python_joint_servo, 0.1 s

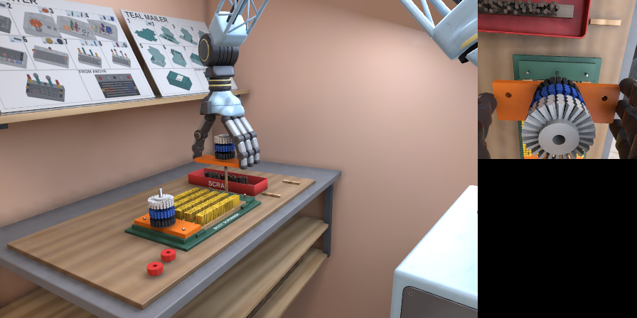R joints -1 34 -15 94 10 53 154, 752 -108 150, -1 1 -100, -99 -16 1, 151, tips 0 -89 176, 30 85 178, 0 86 179, -30 84 179. Torso joints 495. Camera 67 575 376, 66 -72 -24, -74 -67 -2
arm.servo_j([-0.026, 0.601, -0.255, 1.644, 0.182, 0.933, 2.683])
arm.gripper.move(0.151)
arm.move_thumb(0.000, -0.089, 0.176)
arm.move_index(0.030, 0.085, 0.178)
arm.move_middle(0.000, 0.086, 0.179)
arm.move_ring(-0.030, 0.084, 0.179)
torso.move(0.495)

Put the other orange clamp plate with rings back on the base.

arm.servo_j([-0.027, 0.604, -0.255, 1.651, 0.184, 0.916, 2.682])
arm.gripper.move(0.136)
arm.move_thumb(0.000, -0.075, 0.180)
arm.move_index(0.030, 0.073, 0.181)
arm.move_middle(0.000, 0.080, 0.181)
arm.move_ring(-0.030, 0.079, 0.181)
